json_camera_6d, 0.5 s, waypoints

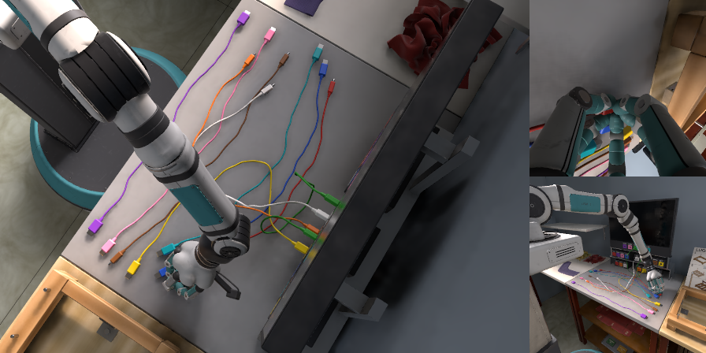R -195 234 1229, -52 49 69, -85 -26 -46, 7, tips 0 -17 145, 6 -5 143, 6 7 144, -6 5 144, -18 -2 145. Base. Camera 1274, 1 -22 -98
{"arm": {"position": [-0.195, 0.234, 1.229], "rotation": [0.045, 0.830, -0.556, -0.850, -0.261, -0.457], "gripper": 0.007, "thumb": [0.000, -0.017, 0.145], "index": [0.006, -0.005, 0.143], "middle": [0.006, 0.007, 0.144], "ring": [-0.006, 0.005, 0.144], "little": [-0.018, -0.002, 0.145]}, "base": [0.000, 0.000, 0.000]}

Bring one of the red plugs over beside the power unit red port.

{"arm": {"position": [-0.186, 0.188, 1.186], "rotation": [0.145, 0.814, -0.562, -0.851, -0.187, -0.491], "gripper": 0.000, "thumb": [0.000, -0.005, 0.138], "index": [-0.007, 0.002, 0.133], "middle": [-0.004, -0.006, 0.133], "ring": [0.005, -0.006, 0.134], "little": [0.002, 0.000, 0.134]}, "base": [0.000, 0.000, 0.000]}
